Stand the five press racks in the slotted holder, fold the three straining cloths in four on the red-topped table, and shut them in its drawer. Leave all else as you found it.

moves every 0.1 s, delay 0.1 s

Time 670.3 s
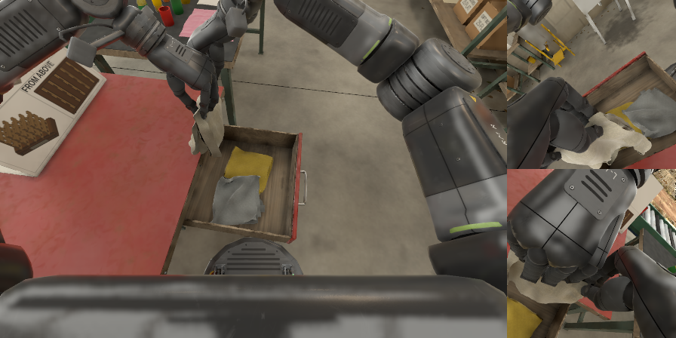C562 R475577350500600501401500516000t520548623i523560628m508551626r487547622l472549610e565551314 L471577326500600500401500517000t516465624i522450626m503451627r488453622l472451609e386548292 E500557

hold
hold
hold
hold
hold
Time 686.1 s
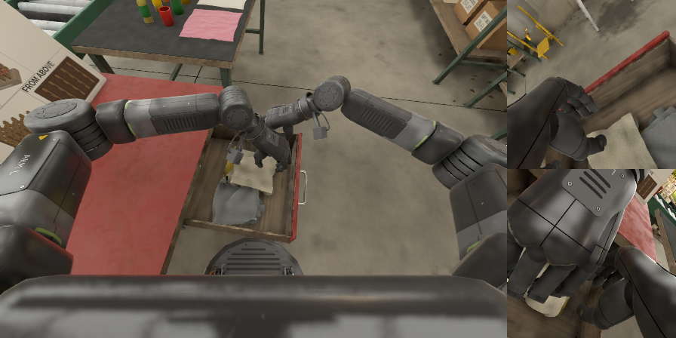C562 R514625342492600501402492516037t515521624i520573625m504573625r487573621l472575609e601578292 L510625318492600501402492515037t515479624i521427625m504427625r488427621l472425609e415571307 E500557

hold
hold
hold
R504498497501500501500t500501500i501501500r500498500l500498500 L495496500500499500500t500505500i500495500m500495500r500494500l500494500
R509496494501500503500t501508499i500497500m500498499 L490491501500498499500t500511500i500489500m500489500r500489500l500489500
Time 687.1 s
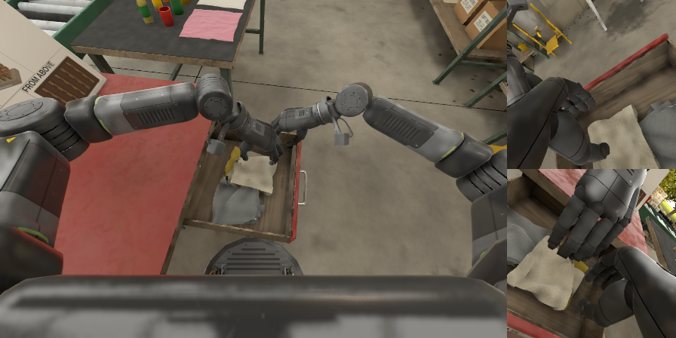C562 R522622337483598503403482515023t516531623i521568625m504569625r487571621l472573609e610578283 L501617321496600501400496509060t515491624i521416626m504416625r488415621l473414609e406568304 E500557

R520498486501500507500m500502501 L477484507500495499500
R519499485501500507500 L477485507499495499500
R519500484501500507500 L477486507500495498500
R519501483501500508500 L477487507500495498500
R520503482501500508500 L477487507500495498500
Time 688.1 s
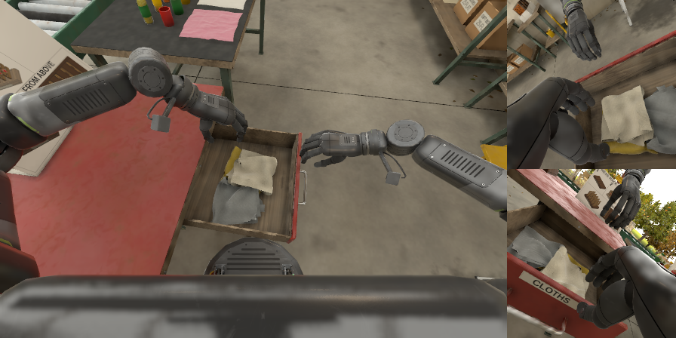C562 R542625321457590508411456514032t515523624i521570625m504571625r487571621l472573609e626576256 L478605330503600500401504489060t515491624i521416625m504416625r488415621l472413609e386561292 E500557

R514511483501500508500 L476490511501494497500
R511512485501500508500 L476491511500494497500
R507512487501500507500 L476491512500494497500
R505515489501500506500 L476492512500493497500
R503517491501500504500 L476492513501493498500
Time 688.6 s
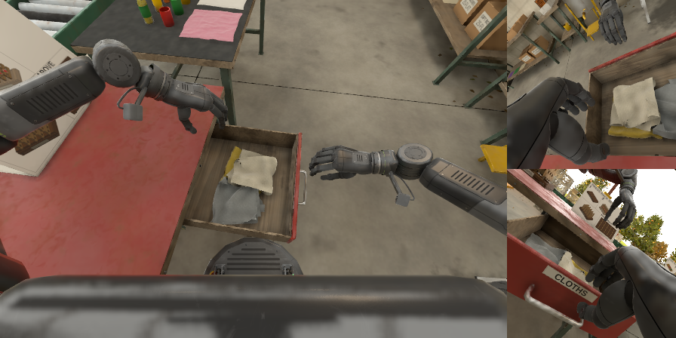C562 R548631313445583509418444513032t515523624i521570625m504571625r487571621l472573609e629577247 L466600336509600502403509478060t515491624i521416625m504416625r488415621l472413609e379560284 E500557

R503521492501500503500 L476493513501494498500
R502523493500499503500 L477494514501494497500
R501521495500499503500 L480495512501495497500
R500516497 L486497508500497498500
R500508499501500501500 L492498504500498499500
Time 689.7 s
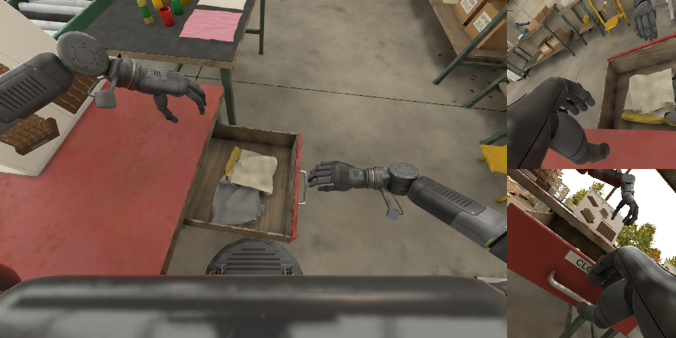C562 R549643310439579510422438512032t515523624i521570625m504571625r487571621l472573609e625585244 L454597343514599505407514467060t515491624i521416625m504416625r488415621l472413609e374559278 E500557

R496504501
R496504500
R496504500
R496504500
R496504500
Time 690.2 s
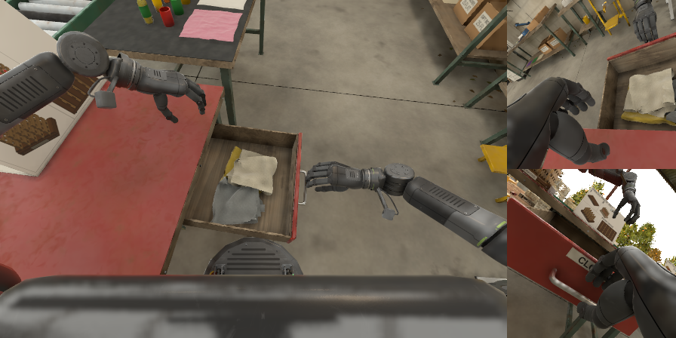C562 R547645310439579510422438512032t515523624i521570625m504571625r487571621l472573609e624587244 L454597343513599505407514467060t515491624i521416625m504416625r488415621l472413609e374559278 E500557

R496504500
R496504500
R496504500
R496504501
R496503501
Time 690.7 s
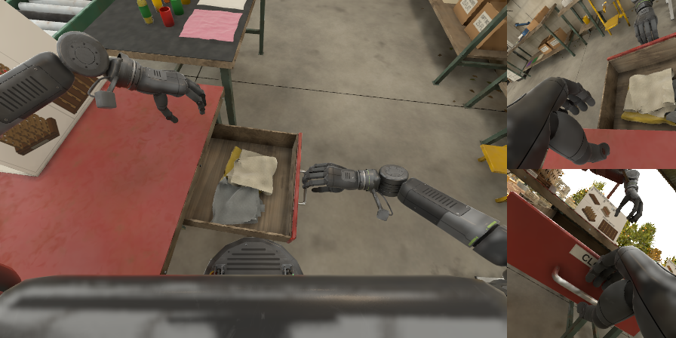C562 R545648311439579510422438512032t515523624i521570625m504571625r487571621l472573609e623590245 L454597343513599505407514467060t515491624i521416625m504416625r488415621l472413609e374559278 E500557

R496503500
R496504500
R496505500499501500500
R496504501
R496504500
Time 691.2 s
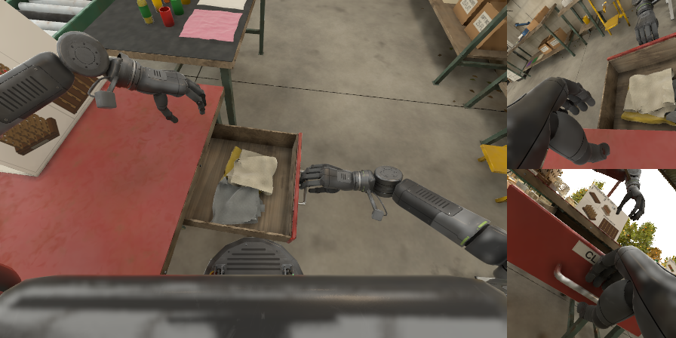C562 R543650311439579510422439513032t515523624i521570625m504571625r487571621l472573609e621592246 L454597343514599505407514467060t515491624i521416625m504416625r488415621l472413609e374559278 E500557

R496503500
R496503500
R497502500
hold
R499499500m500504501
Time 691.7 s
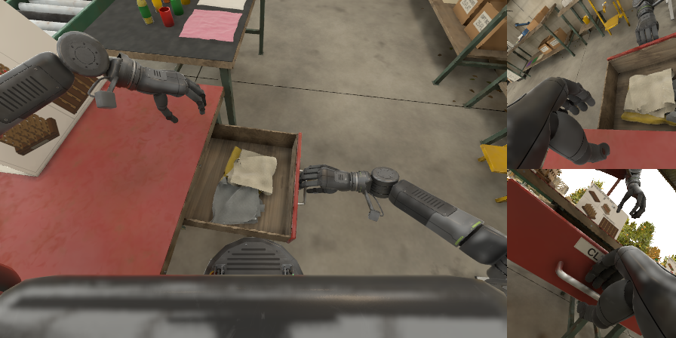C562 R542652312439579510423438513031t515523624i521570625m504568625r487571621l472573609e620594246 L454597343513599505407514467060t515491624i521416625m504416625r488415621l472413609e374559278 E500557

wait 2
Rm500505501
hold
Rm500506501
Rt500503500i500498500m500499501r500497500l500496500
R498498499t500505500i500496500m500497500r500495500l500495500
Rm500496500l500495500
Rt500504500i500496500m500496500r500495500l500495500
Rt500504500i500496500m500496500r500495500l500495500
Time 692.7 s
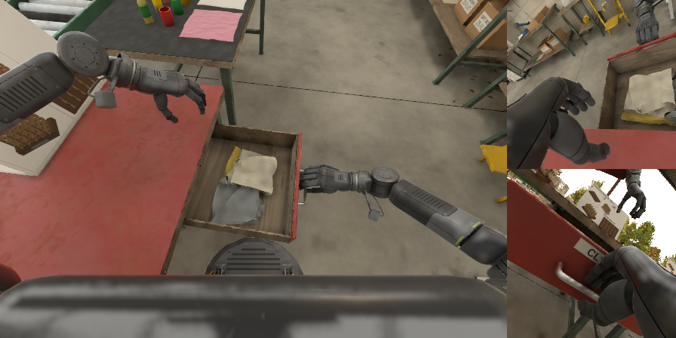C562 R542652311439579510422438513023t515528624i521567625m504565625r487566621l472568609e620593246 L454597343514599505407514467060t515491624i521416625m504416625r488415621l472413609e374559278 E500557

Rm500496500l500495500
Rt500504500i500496500m500496500r500495500l500495500
Rt500504500i500496500m500496500r500495500l500495500
Ri500496500m500496500r500495500l500495500
Rt499504500i500496500m500496500r500495500l500495500
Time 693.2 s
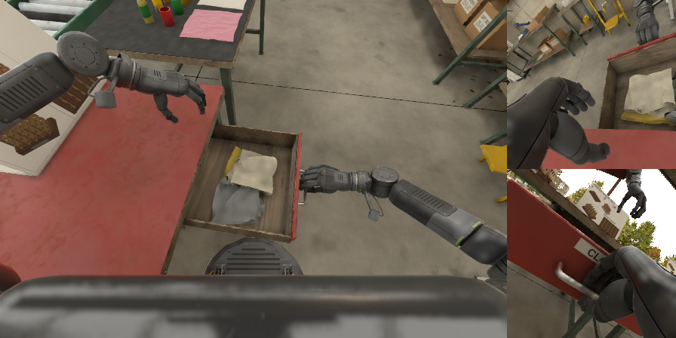C562 R542652311439579510422439513012t516533624i521561625m504559625r487559621l472560609e620593246 L454597343514599505407514467060t515491624i521416625m504416625r488415621l472413609e374559278 E500557

Rt499504500i500496500m500496500r500495500l500495500
Rt500502500i500496500m500496500r500497500l500495500
Rt500499500i500496500m500495500r500500499
Ri500496500m500501500r500501499
Ri500495500m500501499
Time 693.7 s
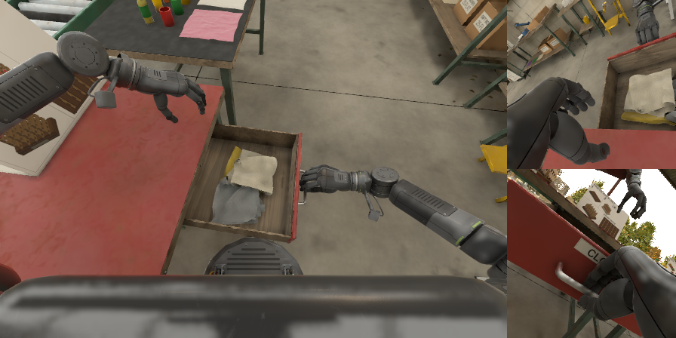C562 R542651311439579510422438513006t515534625i521555625m504554626r487556622l472553609e620593246 L454597343514599505407514467060t515491624i521416625m504416625r488415621l472413609e374559278 E500557

Rt500504499i500499500m500498499l500497500
Rt501514495i500494497m500494498r501499500
Rt503524491i499489494m500492497r501498499
Rt503528488i499486493m501491496r501497499
Rm501491496r500497499l501498499
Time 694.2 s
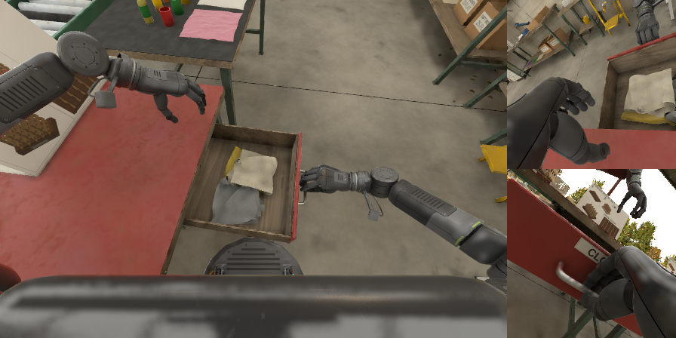C562 R542652311439579510422439513001t515537624i520553625m504553625r488556621l472551610e620593246 L454597343514599505407514467060t515491624i521416625m504416625r488415621l472413609e374559278 E500557

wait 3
R499498500
R497498500
R492498501
R487498502
R482496502i499491496m500496497l500499500
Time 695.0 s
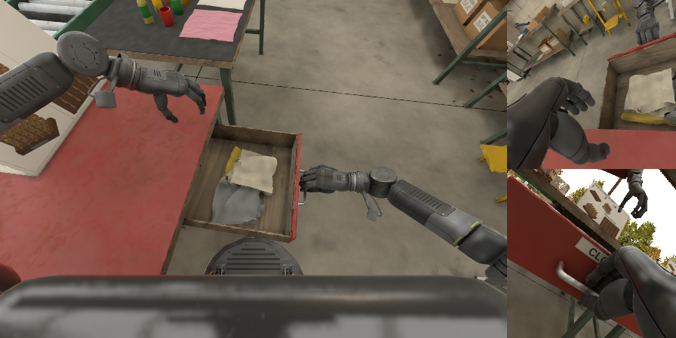C562 R540652312440579510422439513000t515537624i521550623m505550624r488554621l472551609e619594246 L454597343513599505407514467060t515491624i521416625m504416625r488415621l472413609e374559278 E500557

R477495503r500499500
R472493503
R469492504
R468492504r500499500
R468492504m500499500
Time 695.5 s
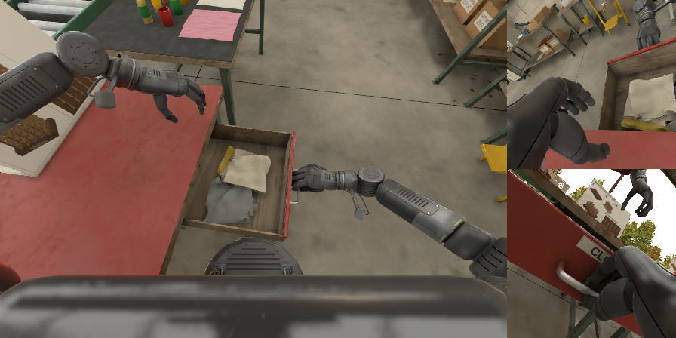C562 R531653313440579510422439513000t515537624i519547622m505546622r488553620l472550609e615598249 L454597343513599505407514467060t515491624i521416625m504416625r488415621l472413609e373559277 E500557

R467492504r500499500
R467492504r500499500
R467492504
R468492504r500499500
R468492504
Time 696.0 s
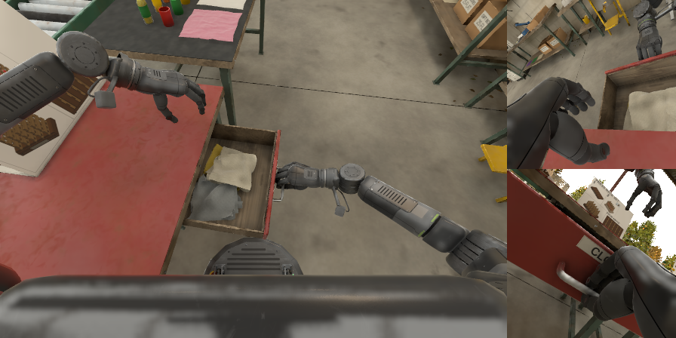C562 R519653315440579510422439513000t515537624i519547622m505546622r488551621l472550609e610603253 L454597343513599505407514467060t515491624i521416625m504416625r488415621l472413609e373559277 E500557

R468492504r500499500
R467492504
R467492504r500499500
R468492503
R468492503r500499500
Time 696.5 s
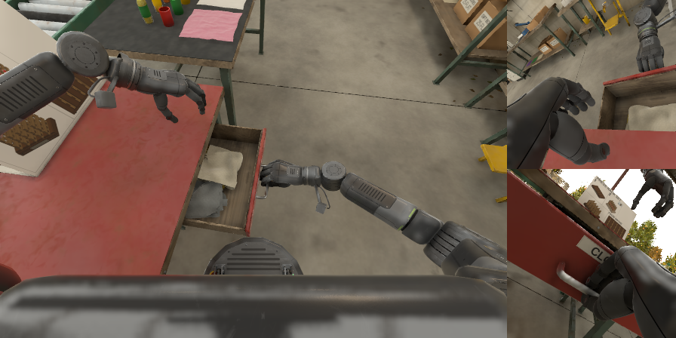C562 R506653317440579510422439513000t514537624i519547622m505546622r488550621l472550609e603607258 L454597343513599505407514467060t515491624i521416625m504416625r488415621l472413609e374559277 E500557

R468492504
R467492504r500499500
R468492503
R468492503r500499500
R468492503
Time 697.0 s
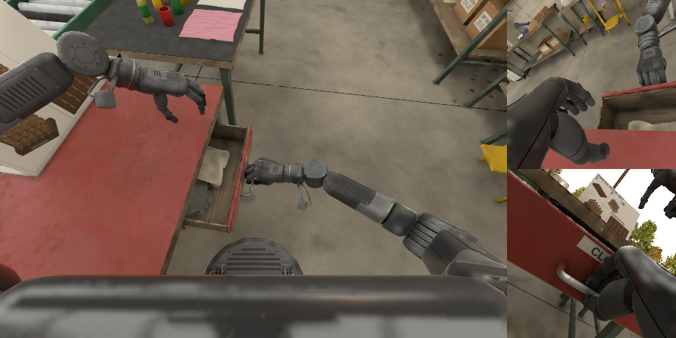C562 R493653319440579510422439513000t514537624i519547622m505546622r488549621l472550609e596610264 L454597343513599505407514467060t515491624i521416625m504416625r488415621l472413609e374559277 E500557

R468492503r500499500
R469492503
R471492503r500499500
R473492502
R476492502r500499499
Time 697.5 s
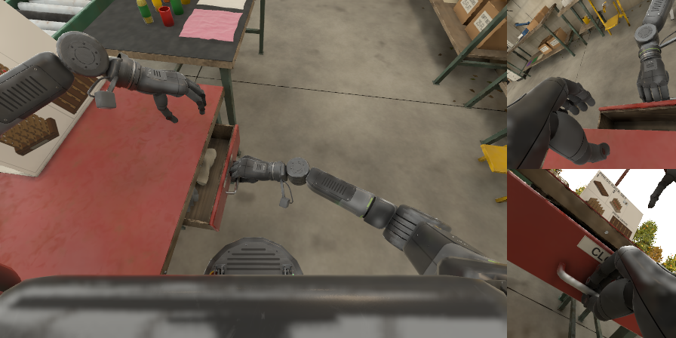C562 R481653321440579509422439513000t514537624i519547622m505546622r488548621l472550609e587612269 L454597343513599505407514467060t515491624i521416625m504416625r488415621l472413609e374559277 E500557

R478492501r500499499
R481492501
R483492501
R486492500
R489492500
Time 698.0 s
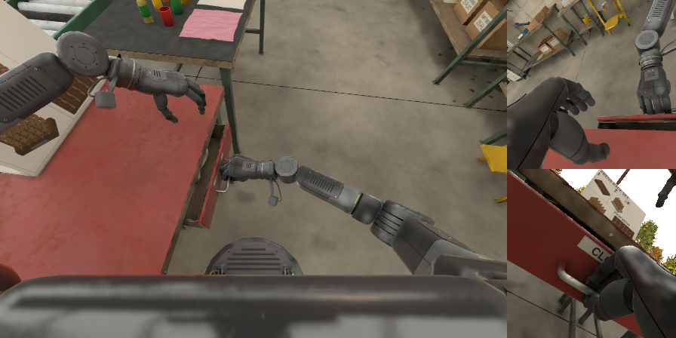C562 R473653322440579510422439513000t514537624i519547622m505546622r488547620l472550609e582613272 L454597343513599505407514467060t515491624i521416625m504416625r488415621l472413609e374559277 E500557

hold
R493492499
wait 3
R492492499
R490492500
R489492500
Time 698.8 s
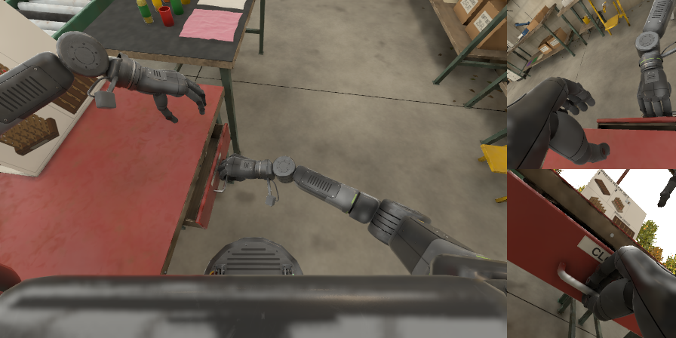C562 R472653322440579510422439514000t514537624i519547622m505546622r488547620l472550609e581613273 L454597343513599505407514467060t515491624i521416625m504416625r488415621l472413609e374559277 E500557

R488492500
R488493500
R489493500
R489493500
R489493500
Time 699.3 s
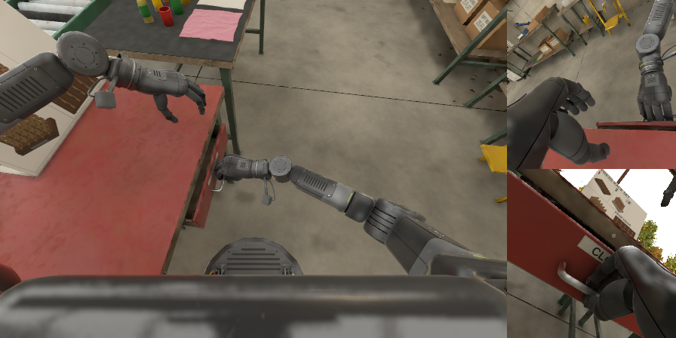C562 R469654323440579510422439513000t514537623i519547622m505546622r488547620l472550609e578614274 L454597343513599505407514467060t515491624i521416625m504416625r488415621l472413609e374559277 E500557

R489493500
R489493500
R489492500
R489492500
R489493500
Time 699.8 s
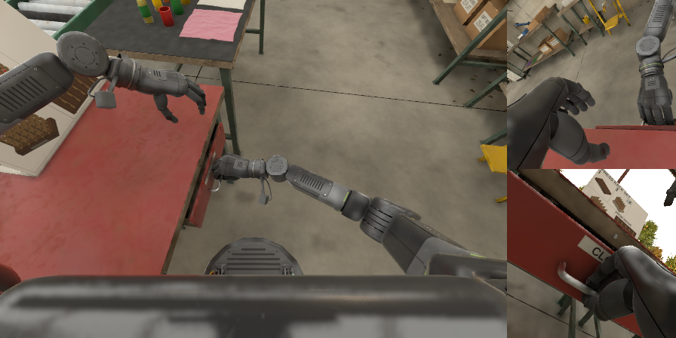C562 R467654323440579510422439513000t514537623i519547622m505546622r488547620l472550609e576614275 L454597343513599505407514467060t515491624i521416625m504416625r488415621l472413609e374559277 E500557

R489493500
R490492500
R490492500
R489492500
R488492500
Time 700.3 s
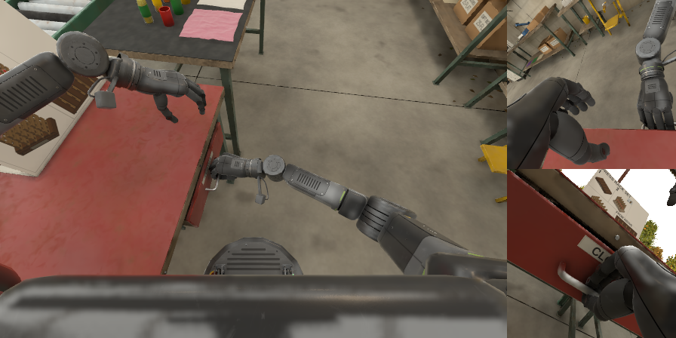C562 R464654324440579510422439513000t514538623i519547622m505546622r488547620l472550609e575614275 L454597343514599505407514467060t515491624i521416625m504416625r488415621l472413609e374559277 E500557

R489492500
R489492500
R489492500
R489492500
R489492500
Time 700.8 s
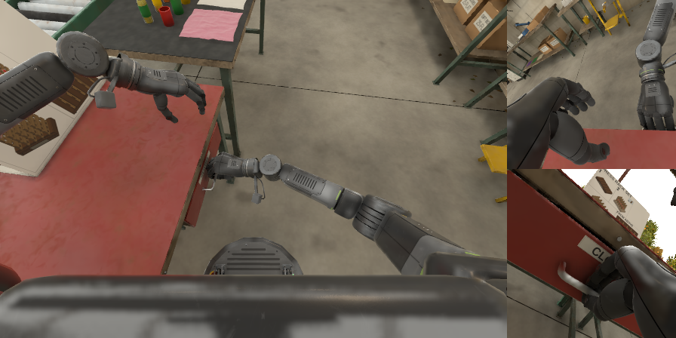C562 R462654324440579510422439513000t514538623i519547622m505546622r488547620l472550609e572614276 L454597343514599505407514467060t515491624i521416625m504416625r488415621l472413609e374559277 E500557

R489492500
R489492500
R489492500
R489492500
R499499499500500500500
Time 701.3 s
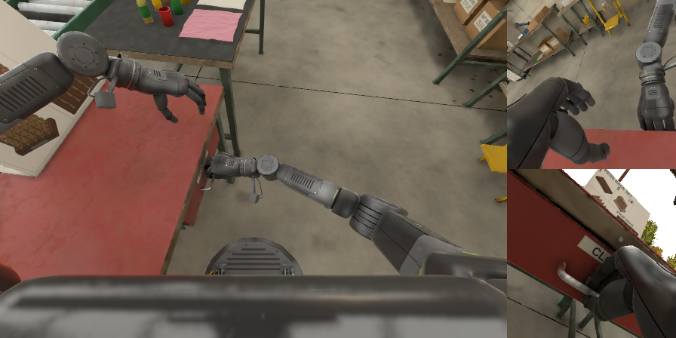C562 R460654324440579510422439514000t514537623i519546622m505545622r488547620l472550609e570614277 L454597343513599505407514467060t515491624i521416625m504416625r488415621l472413609e374559277 E500557

hold
Rt504526489l500499500
hold
hold
Ri500492496
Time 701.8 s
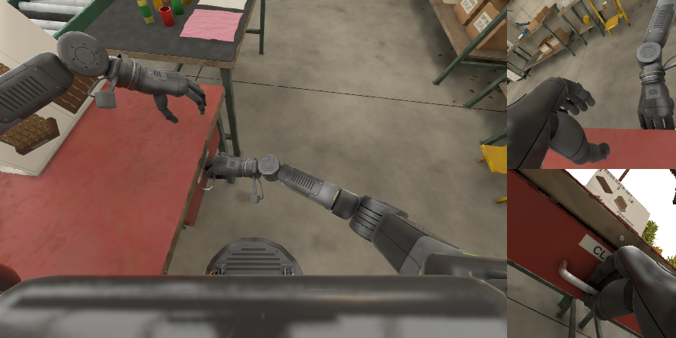C562 R461654324440579510422439514000t514540623i519548623m505547622r488547620l472550609e571615276 L454597343514599505407514467060t515491624i521416625m504416625r488415621l472413609e374559277 E500557

Rm500498499
R498496499t504519492i500496498m500502500r500504501l500502500
R499496499t502503498i501508501m500511502r499513502l499510501
R501495499t501488501i502519503m500519503r499517502l500520500
R502495499t501483502i501520503m500517503r500519501l500518500
R502494498t500481502i501515502m500518503r499514500l501510499
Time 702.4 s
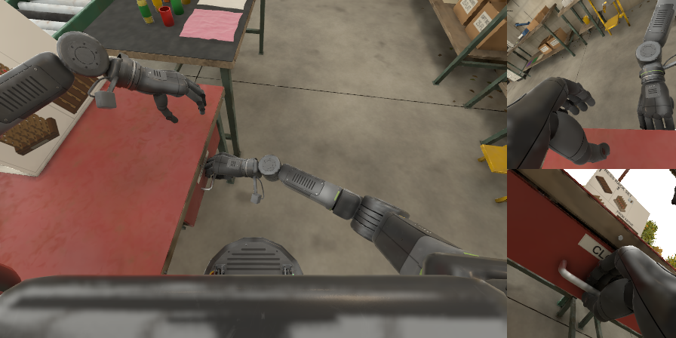C562 R462654324439579510422439514006t515535623i520560625m505553622r487559621l472564610e572615276 L454597343514599505407514467060t515491624i521416625m504416625r488415621l472413609e374559277 E500557

R501494498t500491501m499519503r500512500l501506499
R500494498i501506500m499521502r501510501
R500493499t500501500m499521503r501509501l500503500
R501492499i500501500m499520503
R501491499i500499500m499519503
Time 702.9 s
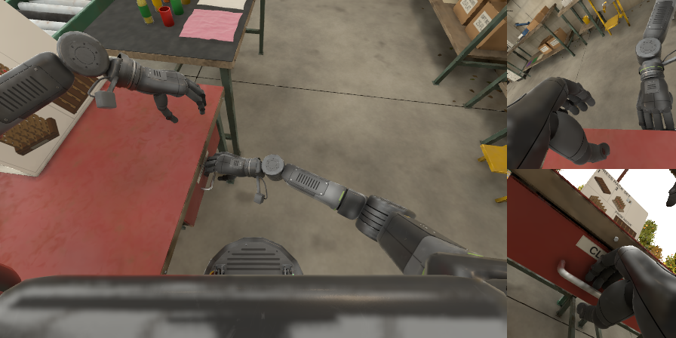C562 R464652324440579510422439514031t515523624i521572625m504567623r488574621l473573609e574614276 L454597343514599505407514467060t515491624i521416625m504416625r488415621l472413609e374559277 E500557

R501490498m499517503r500499500
R502489498m500515503r500496500
R504488498
R506487498t500498500i500502500m500512501r500499500l500502500
R508486498t500492500i500508500m500514500r500506500l500508500
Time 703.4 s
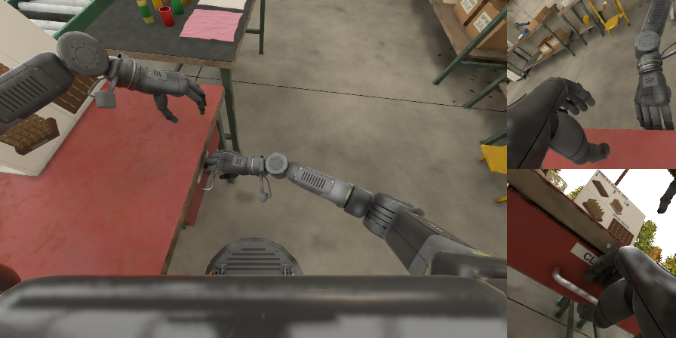C562 R466648324439579510422439514037t515523624i521571625m504579626r488572622l473573609e578612277 L454597343514599505407514467060t515491624i521416625m504416625r488415621l472413609e374559277 E500557

R511485497t500487500i500513500m500517498r500512500l500513500
R515483497500501498500t500483500i500516500m501514498r500515500l501513500e521482510
R519481495500502497500m501511498r500512500e527474515
R522482494500502495500m500497500e529469516
R522483493499502495500m500492501l499503499e527468515
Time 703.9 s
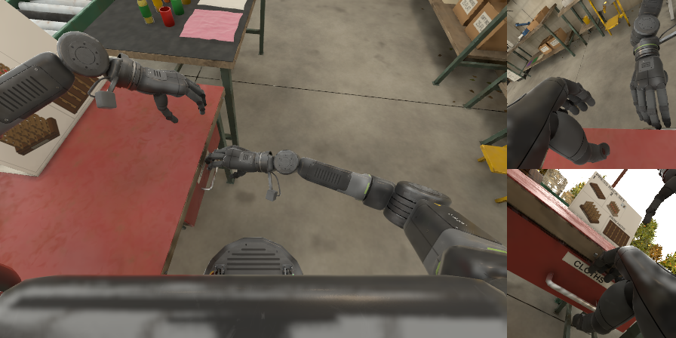C562 R474641322442581511421441515073t515506624i521588626m504599624r488588622l473589609e588604281 L454597343514599505407514467060t515491624i521416625m504416625r488415621l472413609e374559277 E500557

R522482493499502496500m500491501e525469511
R523484492499503496500e523477502
R523485491499504496500m500498500
R523486490498505496500
R523487490498505496500
